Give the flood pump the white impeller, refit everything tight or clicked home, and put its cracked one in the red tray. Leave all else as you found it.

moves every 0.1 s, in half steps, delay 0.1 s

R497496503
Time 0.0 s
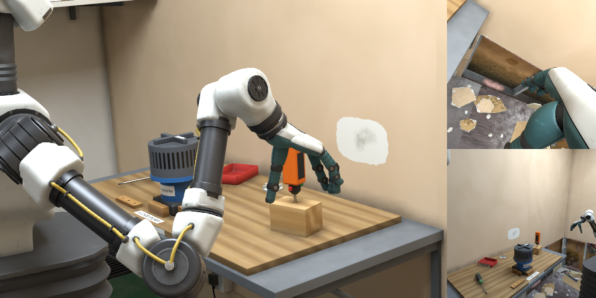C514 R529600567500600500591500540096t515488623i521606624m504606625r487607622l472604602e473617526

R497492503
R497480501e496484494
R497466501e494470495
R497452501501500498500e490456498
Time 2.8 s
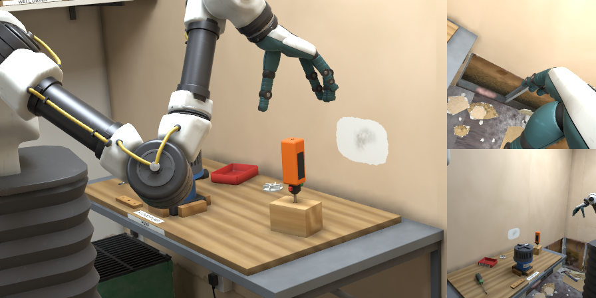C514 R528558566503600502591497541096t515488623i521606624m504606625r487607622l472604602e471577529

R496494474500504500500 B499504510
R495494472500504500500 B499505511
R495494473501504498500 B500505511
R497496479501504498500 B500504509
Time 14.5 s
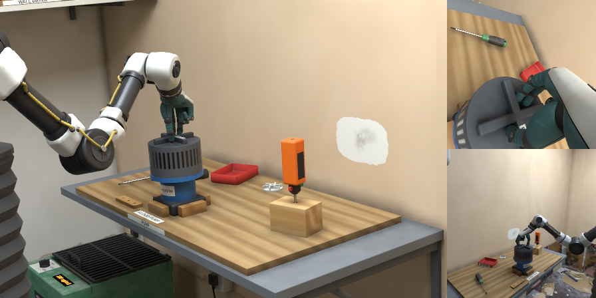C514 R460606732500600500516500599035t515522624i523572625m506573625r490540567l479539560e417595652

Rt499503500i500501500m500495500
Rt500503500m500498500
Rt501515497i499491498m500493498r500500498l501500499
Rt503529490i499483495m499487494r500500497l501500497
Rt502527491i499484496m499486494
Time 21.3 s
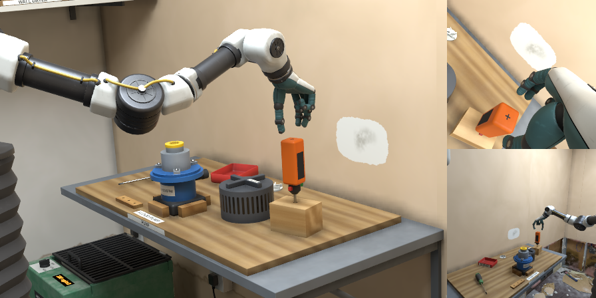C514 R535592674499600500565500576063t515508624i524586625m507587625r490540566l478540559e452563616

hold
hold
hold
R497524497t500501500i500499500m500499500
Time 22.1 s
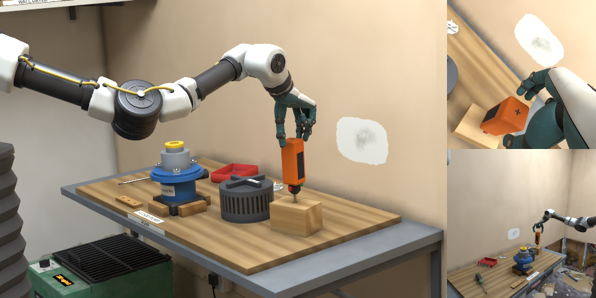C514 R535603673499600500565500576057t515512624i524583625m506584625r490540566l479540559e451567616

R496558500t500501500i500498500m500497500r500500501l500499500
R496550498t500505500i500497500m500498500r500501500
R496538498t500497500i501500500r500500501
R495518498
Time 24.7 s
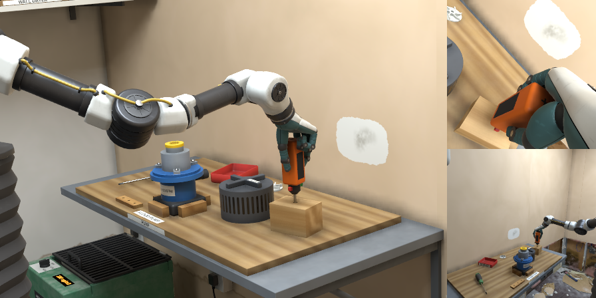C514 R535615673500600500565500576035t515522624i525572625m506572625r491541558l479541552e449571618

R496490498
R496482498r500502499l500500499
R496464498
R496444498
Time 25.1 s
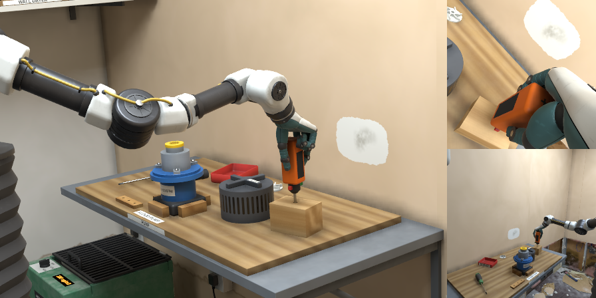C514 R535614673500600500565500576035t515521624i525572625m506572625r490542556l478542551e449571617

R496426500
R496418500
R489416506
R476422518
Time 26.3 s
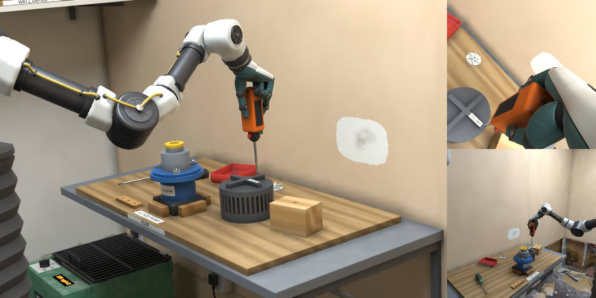C514 R511586698500600500565500576035t516521624i523572625m506572625r490543556l478542551e447573626

R423480577
R423480577
R421480578
R421480578t503541483
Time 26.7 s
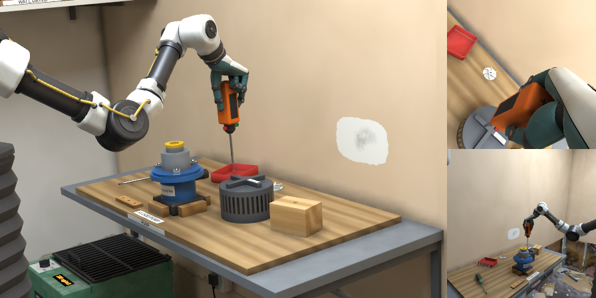C514 R496583714500600501565500576035t517521624i522572625m506572625r490543556l478542551e438579643

R421480578
R421480576502500501500
R422482574
R428484571t502541483
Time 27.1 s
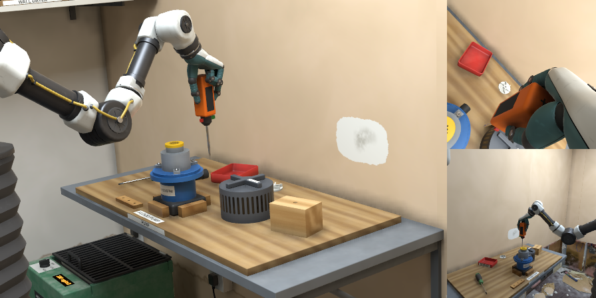C514 R479580732500600501565499576035t517521624i522572625m506572625r490543556l478542551e423580664

R445492554
R467502529
R488506508
hold
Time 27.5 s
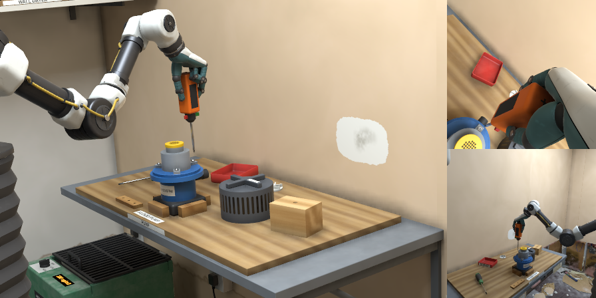C514 R472581739500600501565499576035t516521624i522572625m506572625r490543556l478542551e417580671

hold
hold
hold
hold
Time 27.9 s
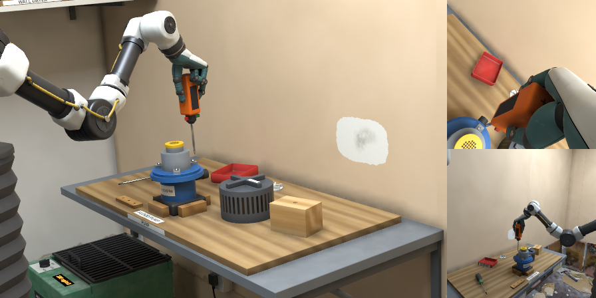C514 R472581739500600501565499576035t515521624i522572625m506572625r490543556l478542551e416580671

R496494498
R495498498t502541483i499478493
R488504497
R486512498
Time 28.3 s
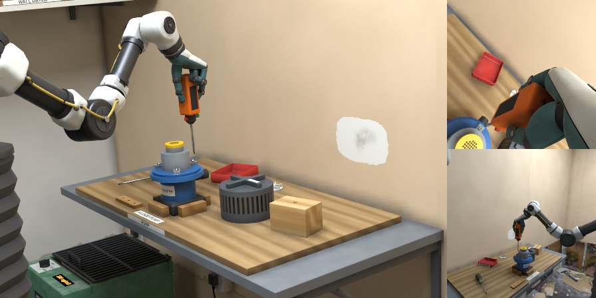C514 R471582739500600501565499576035t514521624i523572625m506572625r490543556l478542551e416581670

R489520500
R494528499
R496530498
R496526498
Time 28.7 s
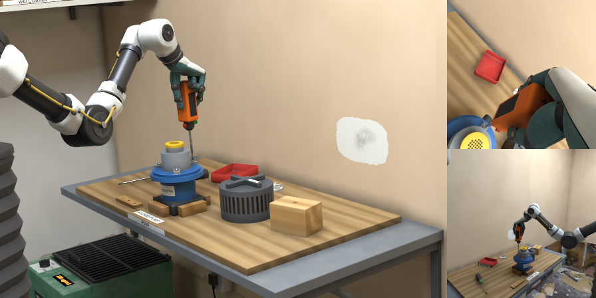C514 R471586739500600502565499576035t514521624i524571625m506572625r490543556l478542551e414583669

hold
R498520499
R500518500t506541483i498479494
R499516502
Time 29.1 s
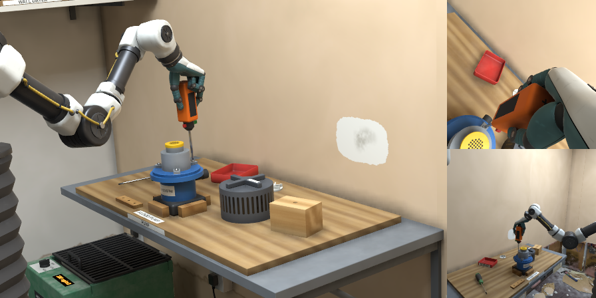C514 R470586739501600502565498576035t513521624i524571625m506572625r490543556l478542551e414584669

hold
R496516500
hold
hold
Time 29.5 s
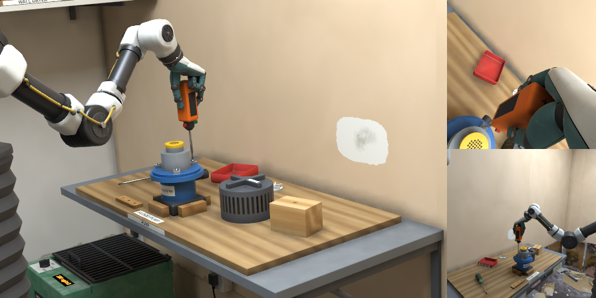C514 R471586739500600502565498576035t514521624i524571625m506572625r490543556l478542551e415583669

hold
hold
hold
hold
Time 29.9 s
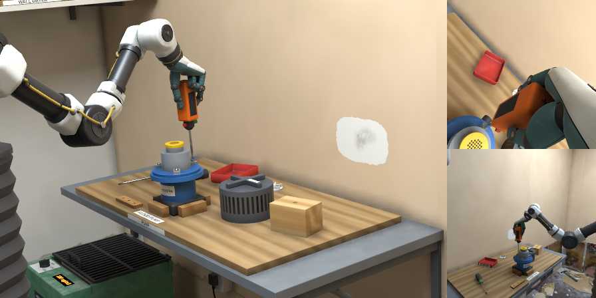C514 R471585739500600502565498576035t514521624i524571625m506572625r490543556l478542551e415583669

hold
hold
R496518500
hold
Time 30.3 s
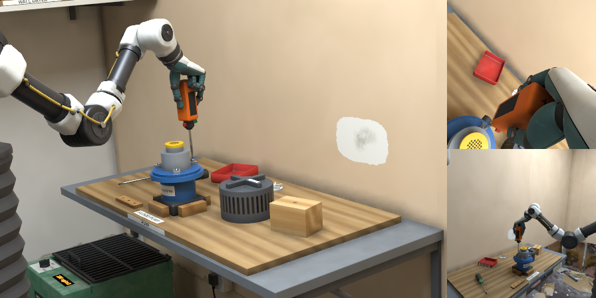C514 R471585739501600502565498576035t514521624i524571625m506572625r490543556l478542551e415583669

R497518501
hold
R496518500
R496518500
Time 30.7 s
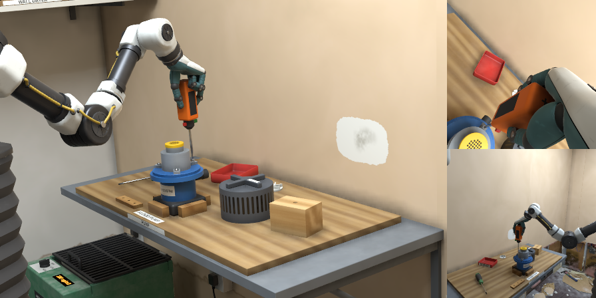C514 R471585739500600502565498576035t514521624i524571625m506572625r490543556l478542551e415583669

hold
hold
R496518498
hold
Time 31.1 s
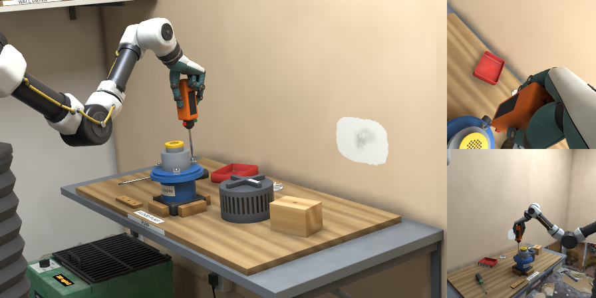C514 R471585739501600502565498576035t514521624i524571625m506572625r490543556l478542551e415583669

R497518501
hold
R496516500
Rt504541484
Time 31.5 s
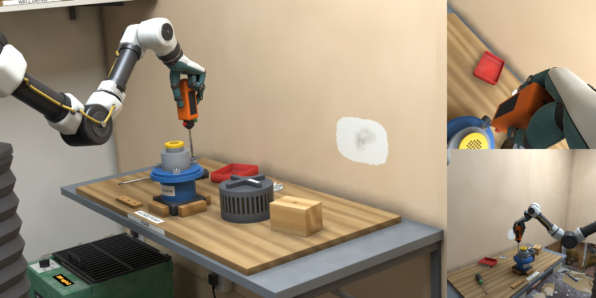C514 R471585739500600502565498576035t514521624i524571625m506572625r490543556l478542551e415583669

hold
hold
hold
hold
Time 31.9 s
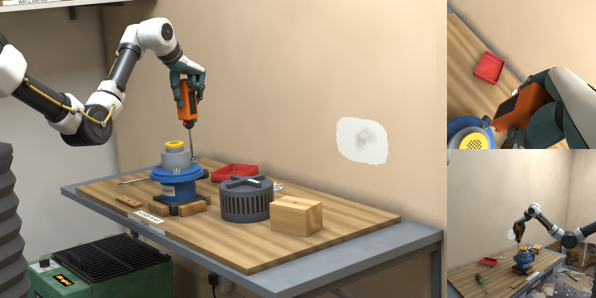C514 R471585739500600502565498576035t514521624i524571625m506572625r490543556l478542551e415583669

hold
R496500500
R496484500
R495470506
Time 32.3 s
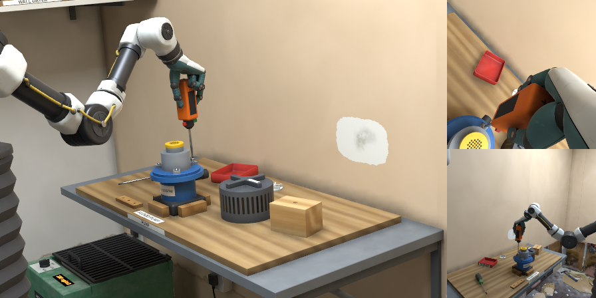C514 R470584739500600502565499576035t514521624i524571625m506572625r490543556l478542551e415583669

R493460516
R478466534499500502500
R461478548499500506500
R433490536
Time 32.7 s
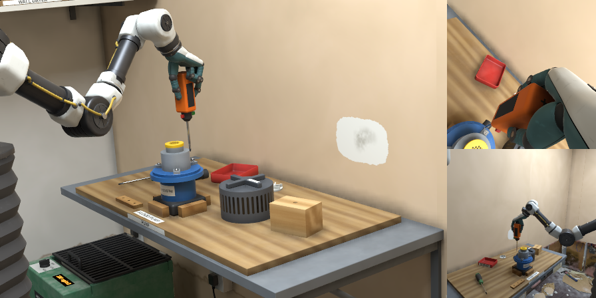C514 R468580744498600501565501576035t514521624i524571625m506572625r490543556l478542551e414578674

R414496511
R410500481
R426502460
R451506449
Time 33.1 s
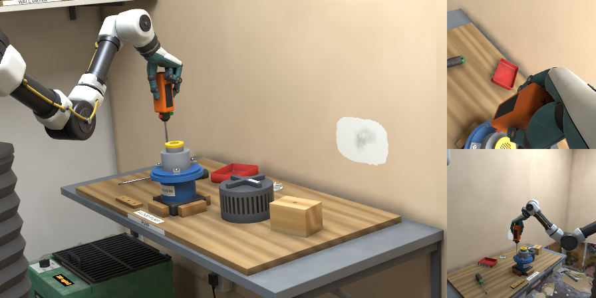C514 R451580744497600501565501576035t514521624i524571625m506572625r490543556l478542551e401583677

R475508449
R492504465
hold
hold
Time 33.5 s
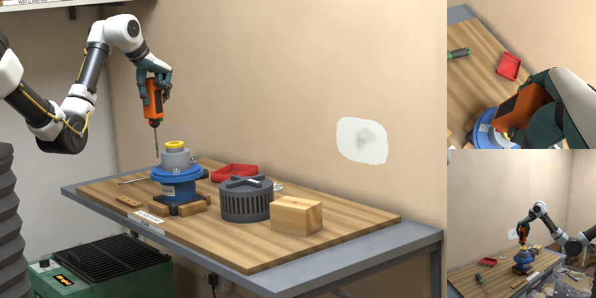C514 R448582737497600501565501576035t514521624i524571625m506572625r490543556l478542551e399588673

R496494500
hold
R496498498
R497506501
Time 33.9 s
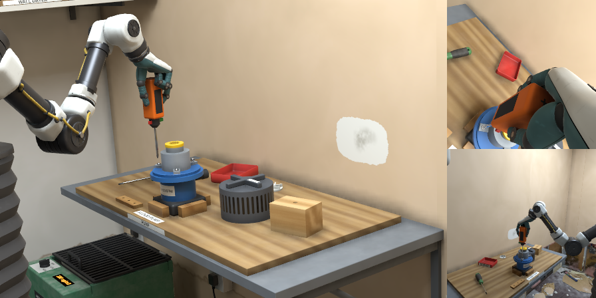C514 R448582737497600501565502576035t514521624i524571625m506572625r490543556l478542551e399588674

R497516501
R497520501
R496524498
R496524498
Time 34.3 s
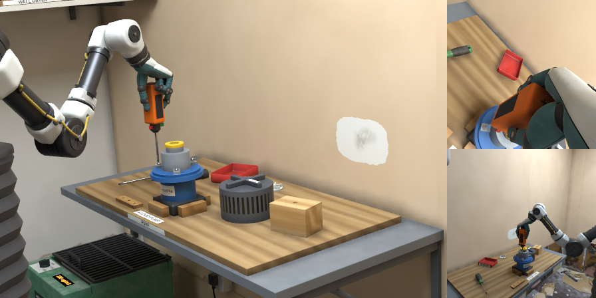C514 R448586738497600501565501576035t513521624i524571625m506572625r490543556l478542551e398590672

R496524498
R496520498
R497516501t506541484
R499514502
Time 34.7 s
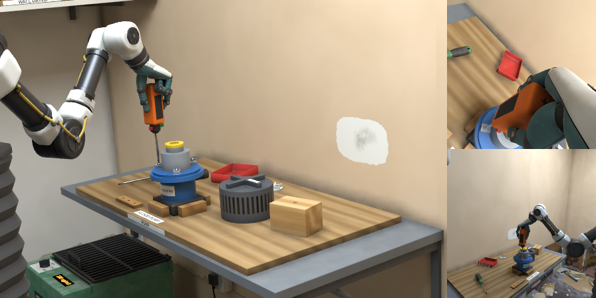C514 R448586737497600502565500576035t513521624i524571625m506572625r490543556l478542551e398590672

hold
hold
hold
R496514498
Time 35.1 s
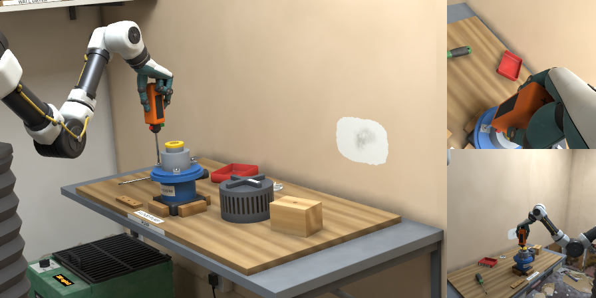C514 R448586738497600502565501576035t514521624i524571625m506572625r490543556l478542551e398590672

hold
hold
hold
R496516500
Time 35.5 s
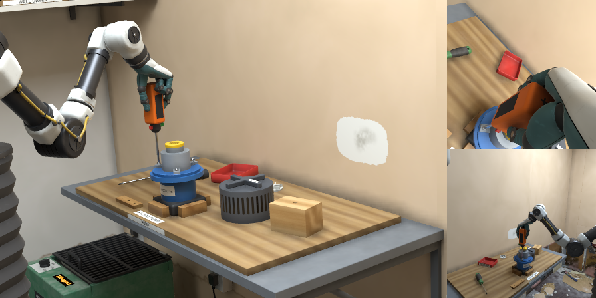C514 R448585737497600502565500576035t514521624i524571625m506572625r490543556l478542551e398589672

hold
hold
hold
R497516501
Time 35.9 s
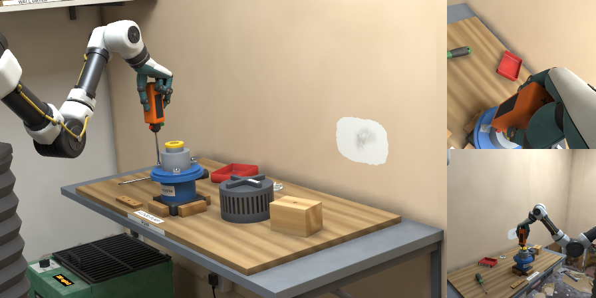C514 R448585737497600502565500576035t514521624i524571625m506572625r490543556l478542551e398589672

hold
R496516500
R496516500
Rt504541484
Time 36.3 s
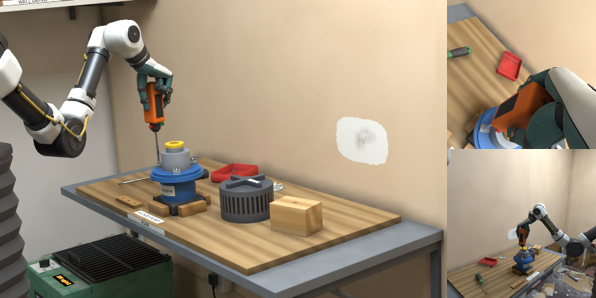C514 R448585737497600502565500576035t514521624i524571625m506572625r490543556l478542551e398589672

R497516501
hold
R496516498
R496516498
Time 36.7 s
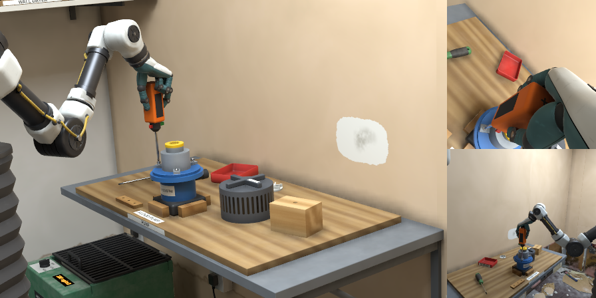C514 R448585737497600502565500576035t514521624i524571625m506572625r490543556l478542551e398589672

R497516501
R497514501
hold
hold
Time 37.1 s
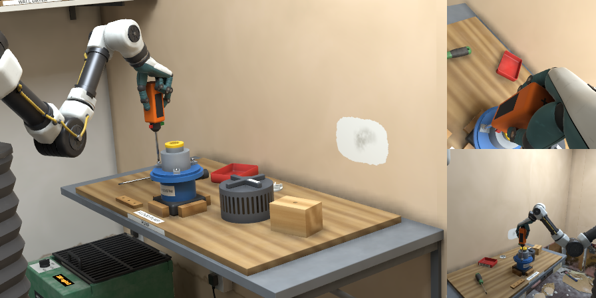C514 R448585737497600502565501576035t514521624i524571625m506572625r490543556l478542551e398589672

hold
hold
hold
hold
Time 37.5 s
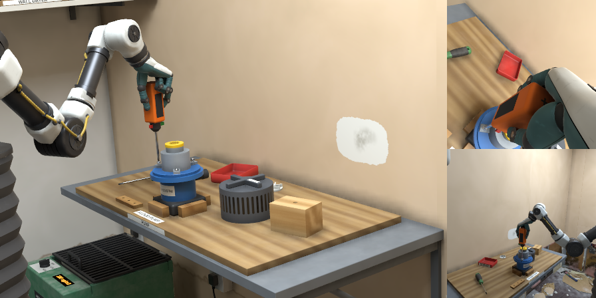C514 R448585737497600502565501576035t514521624i524571625m506572625r490543556l478542551e398589672

hold
hold
hold
hold
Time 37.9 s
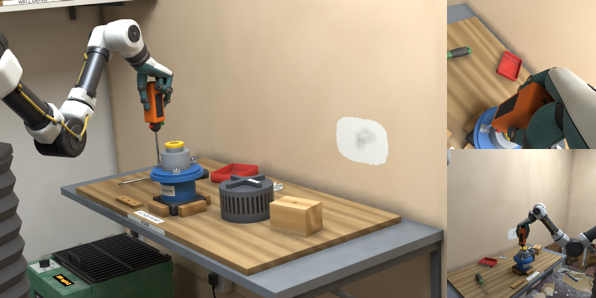C514 R448585738497600502565501576035t514521624i524571625m506572625r490543556l478542551e398589672

hold
hold
hold
R496516500
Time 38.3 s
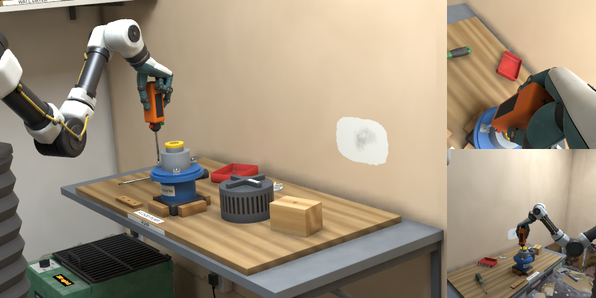C514 R448585737497600502565501576035t514521624i524571625m506572625r490543556l478542551e398589672

hold
hold
hold
hold
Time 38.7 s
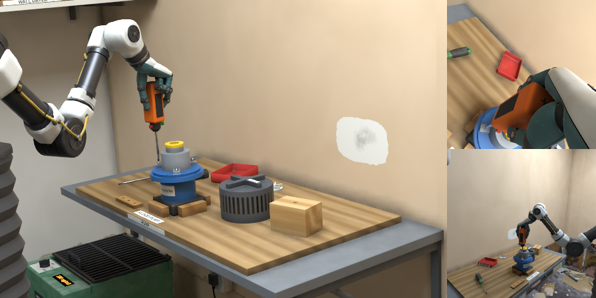C514 R448585738497600502565500576035t514521624i524571625m506572625r490543556l478542551e398589672

hold
hold
R496496500
R496478498
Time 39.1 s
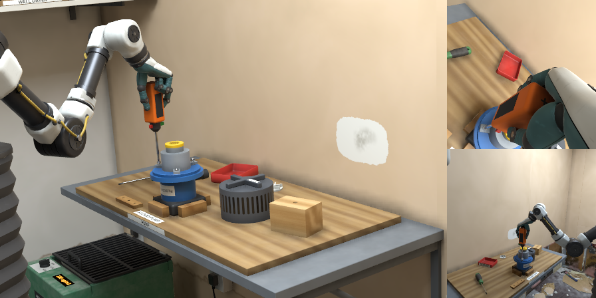C514 R448585737497600502565501576035t514521624i524571625m506572625r490543556l478542551e398589672

R493466492t503541484i497480494
R488460477
R484472453
R491488432503500499500
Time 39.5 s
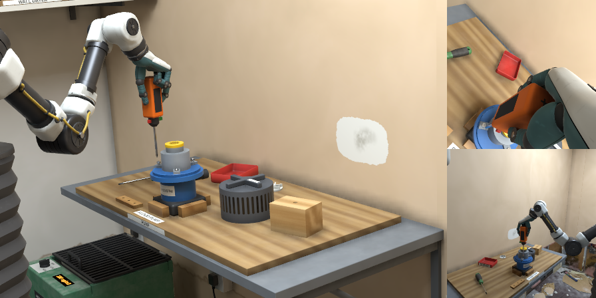C514 R447579734497600501565501576035t513521624i524571625m506572625r490543556l478542551e399588673

R510498425
R530500430
R549498445
R559500461
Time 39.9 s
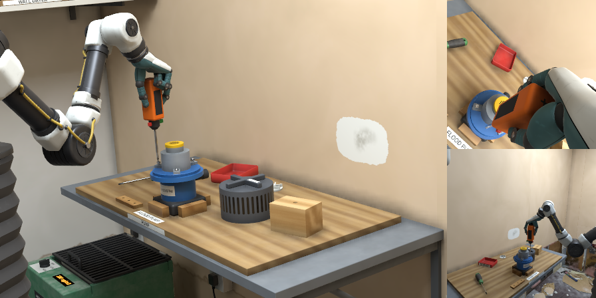C514 R452580720497600502565500576035t512521624i524571625m506572625r490543556l478542551e409593661

R557500482
R544502496
R523498502500500500500
hold
